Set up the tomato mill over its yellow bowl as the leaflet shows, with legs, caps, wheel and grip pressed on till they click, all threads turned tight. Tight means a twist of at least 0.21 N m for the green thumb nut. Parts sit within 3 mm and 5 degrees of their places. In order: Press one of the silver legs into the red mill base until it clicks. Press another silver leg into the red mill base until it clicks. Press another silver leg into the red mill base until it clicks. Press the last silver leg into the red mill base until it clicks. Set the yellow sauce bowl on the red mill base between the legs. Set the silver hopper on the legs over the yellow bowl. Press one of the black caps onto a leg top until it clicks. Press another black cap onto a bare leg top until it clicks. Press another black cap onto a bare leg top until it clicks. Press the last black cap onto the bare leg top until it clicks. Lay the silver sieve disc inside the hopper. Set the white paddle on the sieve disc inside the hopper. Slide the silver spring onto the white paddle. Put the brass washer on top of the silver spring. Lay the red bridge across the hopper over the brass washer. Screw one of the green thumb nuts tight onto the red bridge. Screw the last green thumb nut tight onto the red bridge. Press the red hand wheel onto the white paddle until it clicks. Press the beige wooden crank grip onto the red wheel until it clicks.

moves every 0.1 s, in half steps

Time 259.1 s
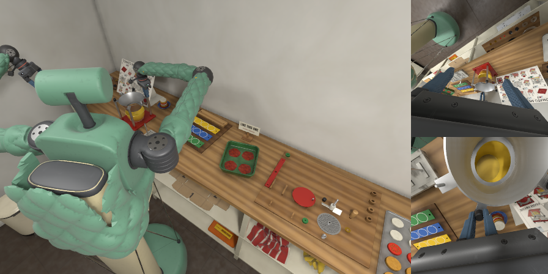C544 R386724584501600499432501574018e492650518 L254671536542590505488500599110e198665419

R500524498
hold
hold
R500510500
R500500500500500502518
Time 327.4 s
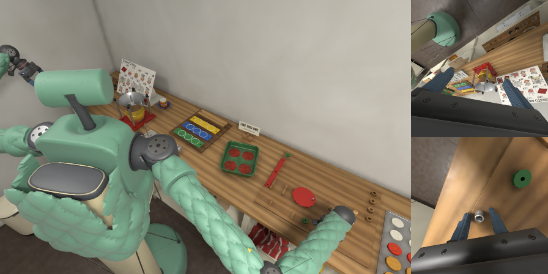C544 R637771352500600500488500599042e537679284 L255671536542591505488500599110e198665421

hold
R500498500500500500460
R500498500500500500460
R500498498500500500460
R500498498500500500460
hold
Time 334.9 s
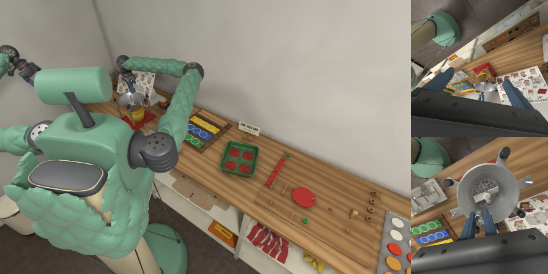C544 R363710576500600499433501574018e478646521 L254671536542590505488500599110e198666419

R466518515502498500500
R491520504
R502512498e479508504
Re479504504
hold
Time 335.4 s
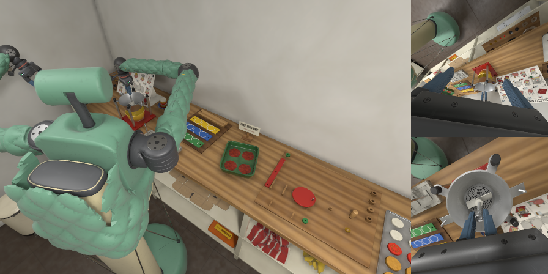C544 R359714578500600500432500573018e473647522 L255671536542591505488500599110e198666419

hold
hold
hold
R505496497
R507494495
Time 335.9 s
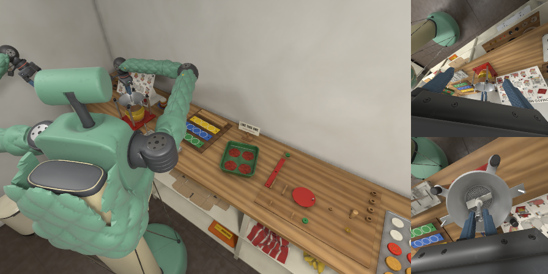C544 R358714578500600500432500573018e473647522 L254671536542590505488500599110e198666419

hold
hold
hold
hold
R502498498500500502500
R503498497497500503500
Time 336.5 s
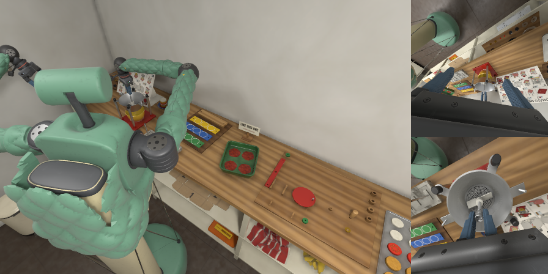C544 R359714578500600500432500573018e473647522 L254671536542590505488500599110e198666419

R503500497494500507500
R501502496489500512500
R501504496487500514500
R501504496487500514500
R501504496492500510500
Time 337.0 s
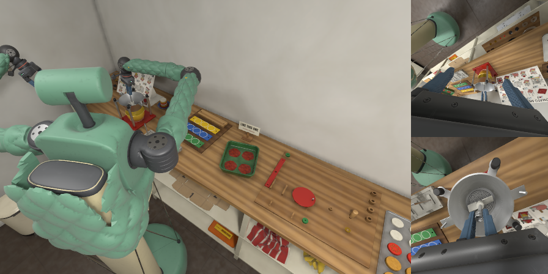C544 R359715578490599491432500573018e476653522 L255671536542590505488500599110e198666419

R501506496
R501506496500500502500
R501508496
R502508498
R502508498
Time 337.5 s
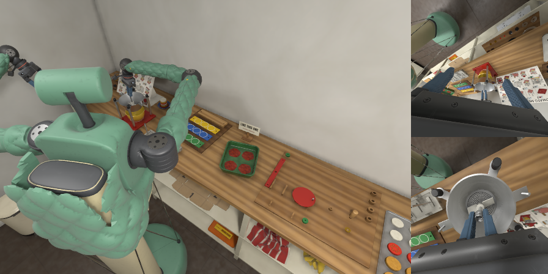C544 R359718578488599489432500573018e477656522 L254671536542590505488500599110e198666419

R503510497
R503510497
R503508497
R501508496
R501512496
